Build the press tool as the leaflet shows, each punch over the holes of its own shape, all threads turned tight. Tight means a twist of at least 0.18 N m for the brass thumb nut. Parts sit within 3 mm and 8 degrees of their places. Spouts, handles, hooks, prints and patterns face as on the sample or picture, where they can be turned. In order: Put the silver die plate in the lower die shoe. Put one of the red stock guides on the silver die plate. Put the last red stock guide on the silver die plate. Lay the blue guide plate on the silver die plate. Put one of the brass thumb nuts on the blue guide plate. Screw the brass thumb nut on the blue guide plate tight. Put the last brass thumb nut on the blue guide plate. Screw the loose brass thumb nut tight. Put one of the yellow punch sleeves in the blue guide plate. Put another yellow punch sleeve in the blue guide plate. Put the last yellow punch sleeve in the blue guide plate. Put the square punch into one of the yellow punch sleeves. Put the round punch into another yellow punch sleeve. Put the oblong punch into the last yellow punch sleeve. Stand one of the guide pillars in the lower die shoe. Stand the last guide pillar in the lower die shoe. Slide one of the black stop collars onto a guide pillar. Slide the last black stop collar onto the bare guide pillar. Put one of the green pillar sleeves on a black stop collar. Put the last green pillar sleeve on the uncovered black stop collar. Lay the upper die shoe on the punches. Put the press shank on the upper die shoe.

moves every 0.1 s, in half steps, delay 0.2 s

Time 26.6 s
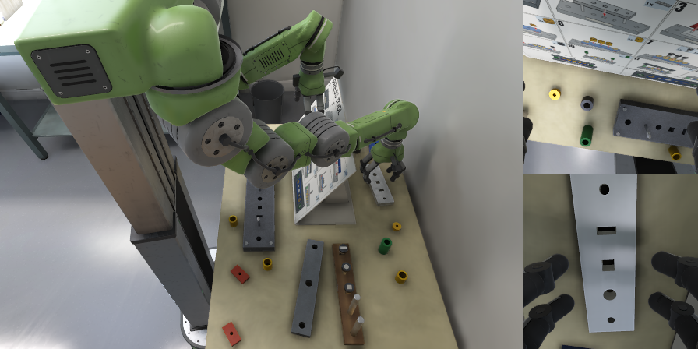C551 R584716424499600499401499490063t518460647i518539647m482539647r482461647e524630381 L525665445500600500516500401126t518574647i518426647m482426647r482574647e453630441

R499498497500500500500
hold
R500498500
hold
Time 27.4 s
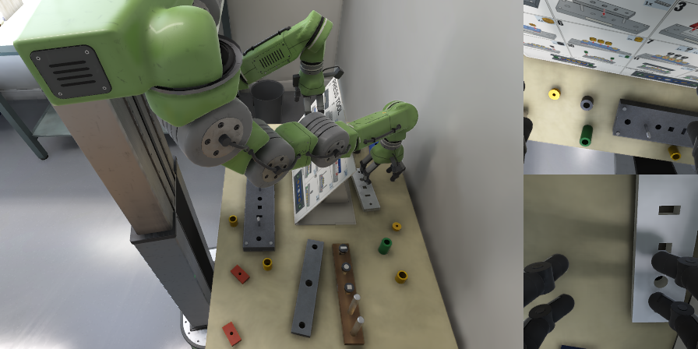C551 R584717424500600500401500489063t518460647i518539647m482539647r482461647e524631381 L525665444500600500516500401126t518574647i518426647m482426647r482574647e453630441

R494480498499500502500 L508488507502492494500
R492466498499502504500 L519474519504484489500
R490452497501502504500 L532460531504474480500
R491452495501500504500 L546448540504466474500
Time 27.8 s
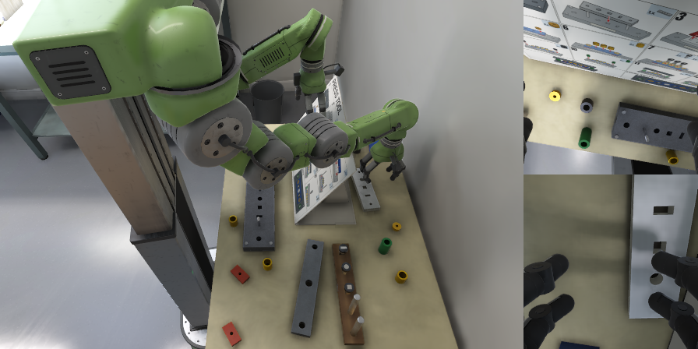C551 R584714424499600500401499489063t518460647i518539647m482539647r482461647e524631380 L527663446503600501520500402126t518574647i518426647m482426647r482574647e454630441

R493460496499500504500 L556436549503458470500
R494474498 L562430555503454465500
R496488499499500502500 L564430556501454463500
L564430556497456461500e550512514
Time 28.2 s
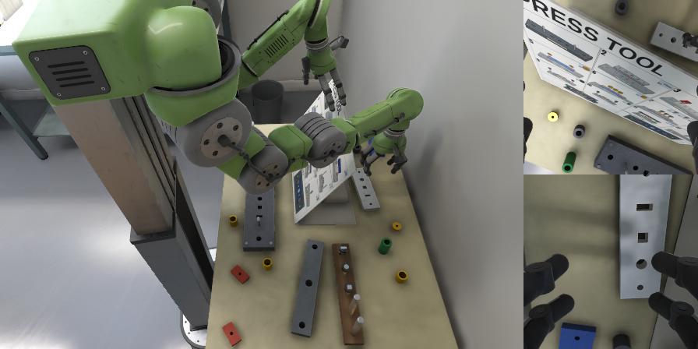C551 R582705423497600500401497490063t518460647i518539647m482539647r482461647e522629379 L539651456522597506546495411126t518574647i518426647m482426647r482574647e460632442

Re504496501 L562428555494458460500e547504517
Re504494501 L552436554492458460500e538506518
L537450556489456463500
L514474557487456469500
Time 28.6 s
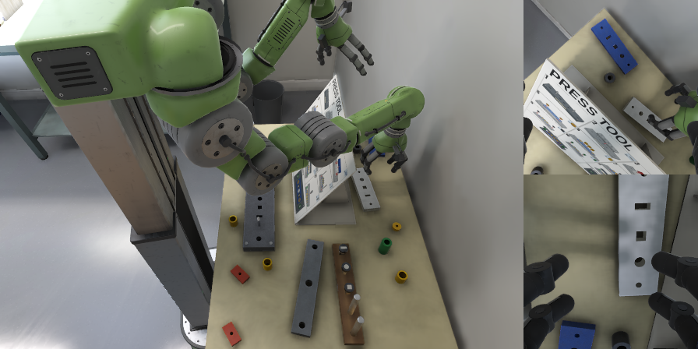C551 R582704423496600500401496490063t518460647i518539647m482539647r482461647e522628379 L555634470548587515570473434126t518574647i518426647m482426647r482574647e473635446

L486504557484454476500
L459532556484452484500
L438552558483450488500
L428562555483452493500
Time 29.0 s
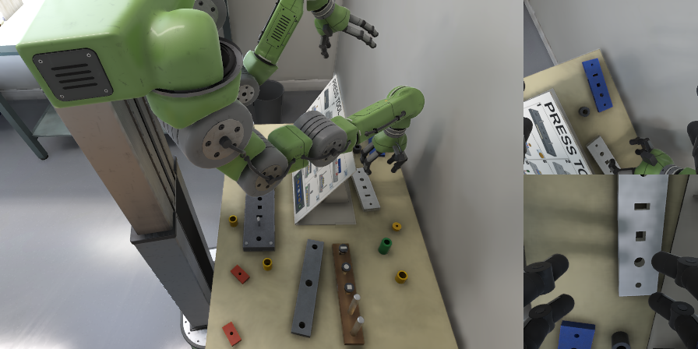C551 R582704423496600500401496490063t518460647i518539647m482539647r482461647e522628379 L555633482556579523580454462126t518574647i518426647m482426647r482574647e475641448

L426566550484456497500
L430570543482464505500
L437572535481476513500
L440574529481484519500
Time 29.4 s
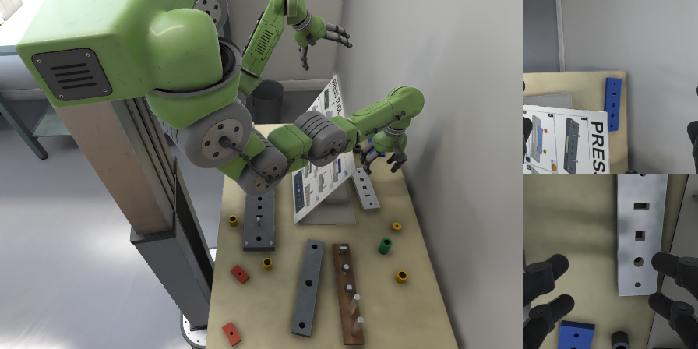C551 R582704423496600500401496490063t518460647i518539647m482539647r482461647e522628379 L540647494551581531585448497126t518574647i518426647m482426647r482574647e464650445

L440576523481490526500
L442574519480494529500
L442574519480496529500
L443574520480496529500
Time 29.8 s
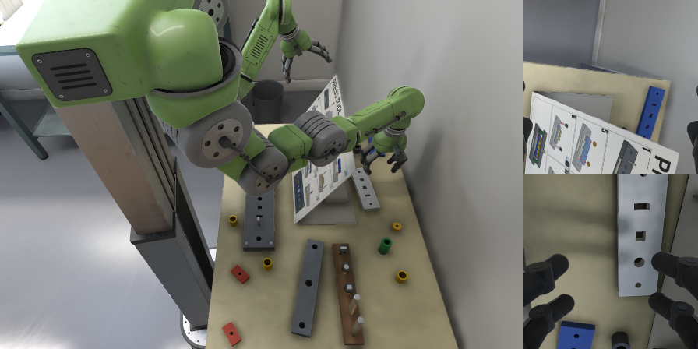C551 R582704423496600500401496490063t518460647i518539647m482539647r482461647e522628379 L526664501534591523592462513126t518574647i518426647m482426647r482574647e459651443

L443574520480496529500
L448570519481496528500
L453560517484496524500
L463546511490496518500
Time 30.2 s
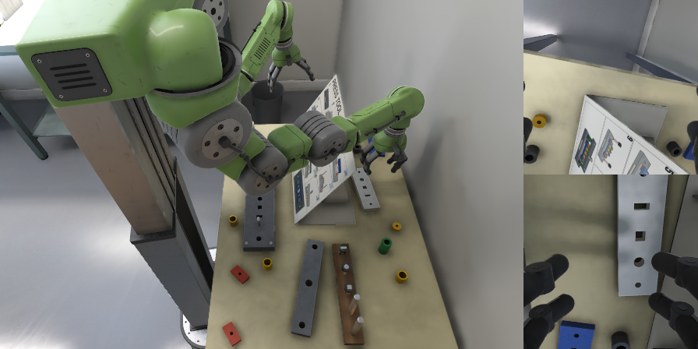C551 R582704423496600500401496490063t518460647i518539647m482539647r482461647e522628379 L512683506511599506597488521126t518574647i518426647m482426647r482574647e461649446

L475530505494498513500
L487514502496498507500
L494504500
hold
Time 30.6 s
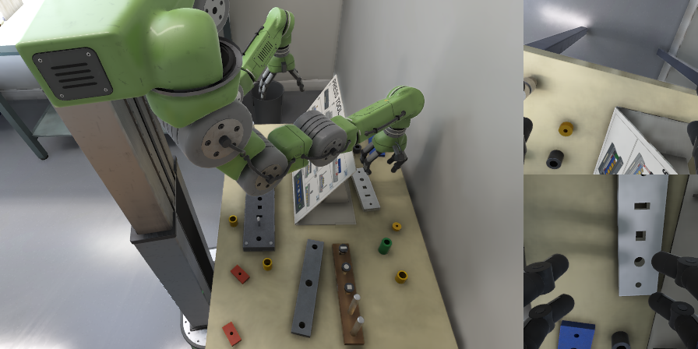C551 R582704424496600500401496490063t518460647i518539647m482539647r482461647e522628379 L506690508500600499597500523126t518574647i518426647m482426647r482574647e462648448

hold
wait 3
L497496495
R497498495
hold
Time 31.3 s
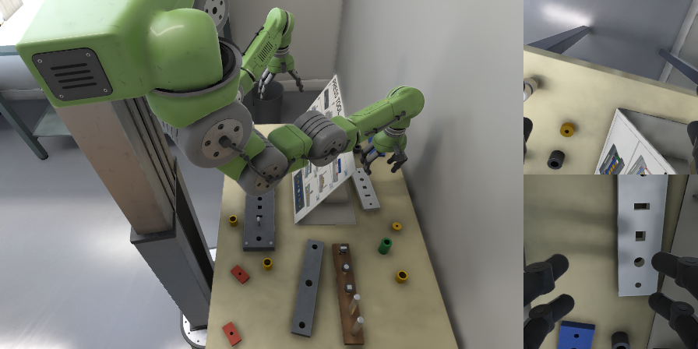C551 R582704423496600500401496490063t518460647i518539647m482539647r482461647e522628379 L506690508500600500597500524126t518574647i518426647m482426647r482574647e462648448

hold
hold
B496500500
B487501500
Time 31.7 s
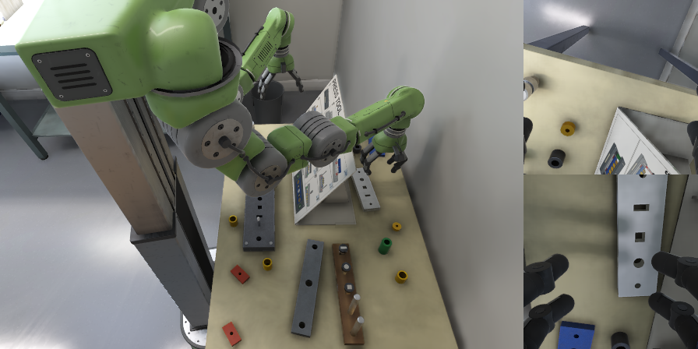C551 R582704423496600500401496490063t518460647i518539647m482539647r482461647e522628379 L506690507500600500597500524126t518574647i518426647m482426647r482574647e462648448

B479502501
B480502501
hold
hold
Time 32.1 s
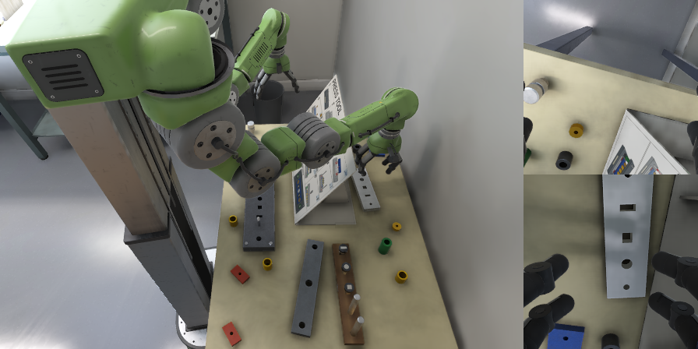C551 R576705423495600499401495489063t518460647i518539647m482539647r482461647e517628379 L501690507500600500597500524126t518574647i518426647m482426647r482574647e457648447

hold
hold
hold
hold
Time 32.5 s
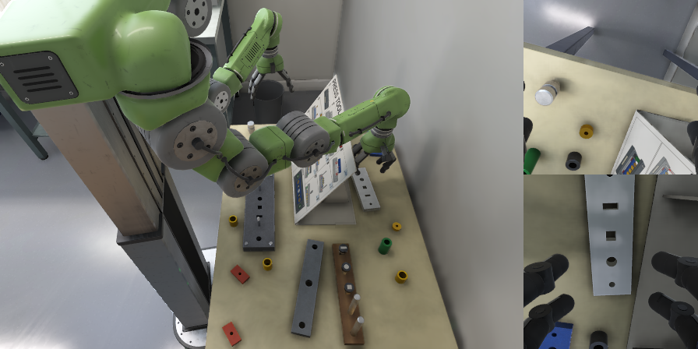C551 R574704423496600500401496489063t518460647i518539647m482539647r482461647e515628379 L498690507500600500597500524126t518574647i518426647m482426647r482574647e454648447

hold
hold
hold
hold
